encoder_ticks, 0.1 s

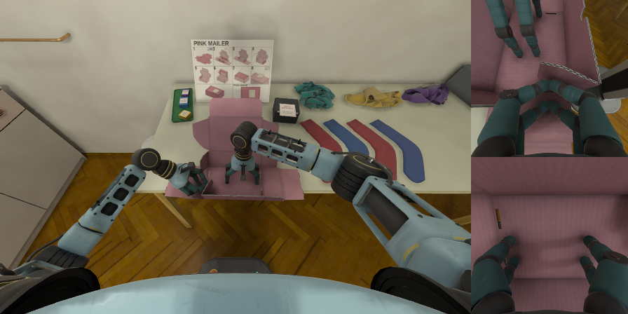R joints 58 15 -79 79 65 -89 -27, 444 -26 797, -11 0 -99, 2 100 0, 100, tips 19 -58 131, 19 58 131, -19 58 131, -19 -59 131. L joints 7 34 -21 105 72 -81 24, 402 125 811, -2 -64 -77, -100 3 0, 0, tips 18 5 128, 19 -6 127, -19 -7 128, -19 4 127. Torso joints 700. Base. Head 0 54. Camera 122 1 1390, 58 0 -81, 0 -100 0
2711,2222,1155,2945,2793,1034,1735,100,19,-58,131,19,58,131,-19,58,131,-19,-59,131,2133,2439,1811,3242,2862,1122,2319,0,18,5,128,19,-6,127,-19,-7,128,-19,4,127,700,0,0,2048,2047,2667

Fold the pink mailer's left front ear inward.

2704,2211,1151,2915,2799,1038,1720,100,19,-58,131,19,58,131,-19,52,133,-19,-50,133,2165,2418,1775,3223,2861,1100,2292,0,18,-20,109,19,30,97,-19,31,95,-19,-32,95,699,0,0,2048,2047,2667
